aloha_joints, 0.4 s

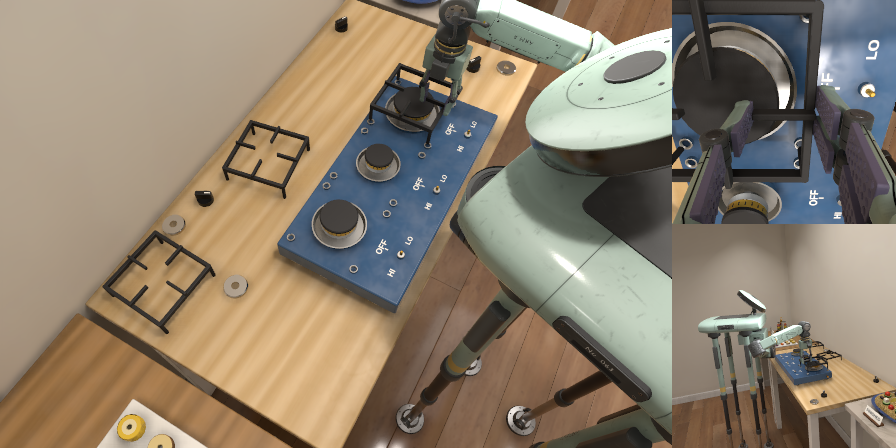R joints 97 108 -63 121 -60 102 102, 529 -182 139, 0 0 -100, -94 -34 0, 49. Torso joints 603. Base. Camera 59 518 983, 38 -32 -87, -65 -76 0
[1.693, 1.891, -1.093, 2.106, -1.042, 1.785, 1.772, 0.41, 0.603, 0.000, 0.000, 0.000]

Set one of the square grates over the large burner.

[1.699, 1.881, -1.098, 2.119, -1.053, 1.773, 1.773, 0.33, 0.603, 0.000, 0.000, 0.000]
